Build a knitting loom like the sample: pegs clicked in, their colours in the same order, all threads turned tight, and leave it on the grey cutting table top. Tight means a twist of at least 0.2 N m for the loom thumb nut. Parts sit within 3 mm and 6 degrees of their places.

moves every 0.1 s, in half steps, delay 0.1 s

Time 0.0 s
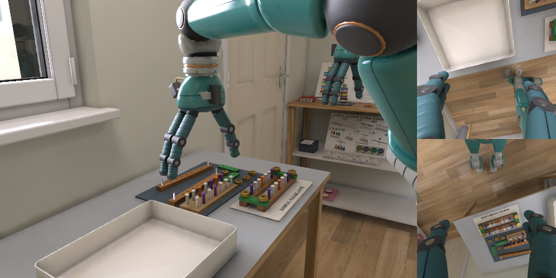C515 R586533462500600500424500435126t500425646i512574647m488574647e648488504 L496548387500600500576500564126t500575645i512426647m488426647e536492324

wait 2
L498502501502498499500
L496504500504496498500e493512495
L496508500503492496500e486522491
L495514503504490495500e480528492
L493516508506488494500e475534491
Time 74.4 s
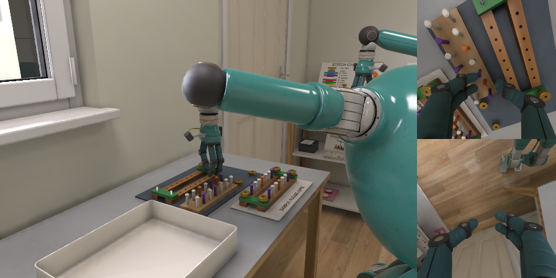C515 R650551577500600500421500439030t500476645i512523647m488523647e721514564 L502592493499600500440500580030t500524645i512477647m488477647e496519420

L580500541502418499500
L576500538502422499500
L560508530500440500500e494498548
L540516520499458498500
L521518511501478497500
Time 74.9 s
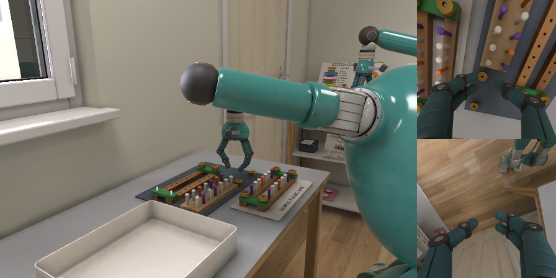C515 R650551577500600500421500439030t500476645i512523647m488523647e721514564 L520593502500600500405500531030t500524645i512477647m488477647e494520434

L507516503
L499508498500500500500
L500504500
L500502500
hold
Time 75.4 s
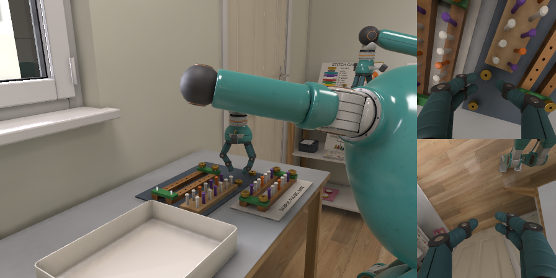C515 R650551577500600500421500439030t500476645i512523647m488523647e721514564 L521596503500600500404500528030t500524645i512477647m488477647e494521435

hold
hold
hold
L500498500
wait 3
L498518501
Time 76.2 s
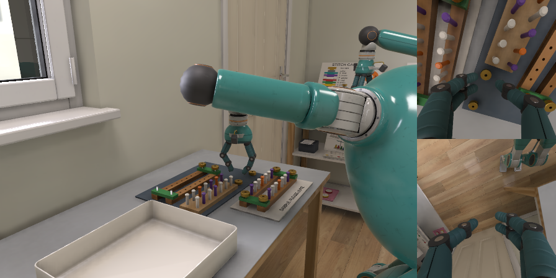C515 R650551577500600500421500439030t500476645i512523647m488523647e721514564 L521596503500600500404500528030t500524645i512477647m488477647e494521435

L499538503
L499544503
L500540500
L500528500
L500514500
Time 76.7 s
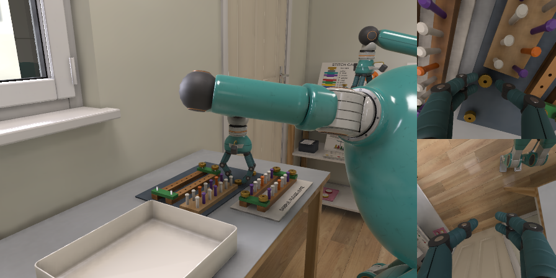C515 R650551577500600500421500439030t500476645i512523647m488523647e721514564 L520605503500600500404500528030t500524645i512477647m488477647e493525437

L500506500
L500504500
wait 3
Lt500496500i500506499m500506499
hold
Lt500496500i500506500m500505500
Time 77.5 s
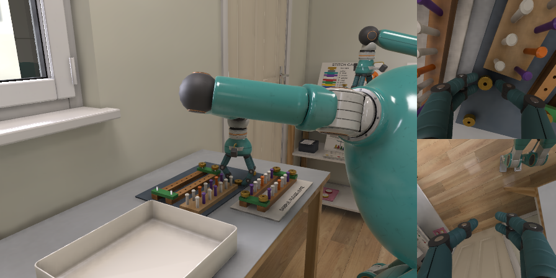C515 R650551577500600500421500439030t500476645i512523647m488523647e721514564 L520606503500600500404500528025t500522645i512480647m488480647e493526438

Lt500496500i500505500m500504500
Lt500496500m500504500
Lt500495499i500504499m500503499
Lt500485493i500512495m500511495
Lt500476488i500519491m500518492
L500488500t500479489i500517492m500516493
